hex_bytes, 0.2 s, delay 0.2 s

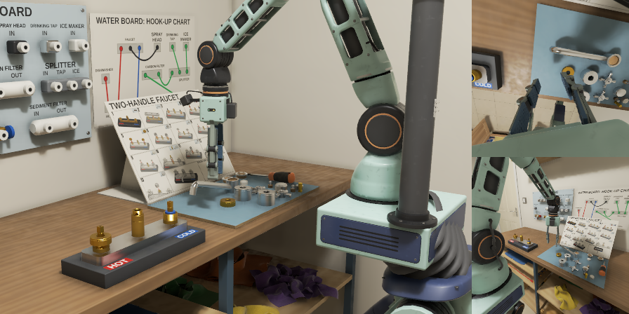R -48 346 1452, 0 100 -1, 17 1 99, 53. Base. Camera 467, 0 21 98, 100 -1 0

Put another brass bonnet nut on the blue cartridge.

79289C9458177F772E9E1800800800
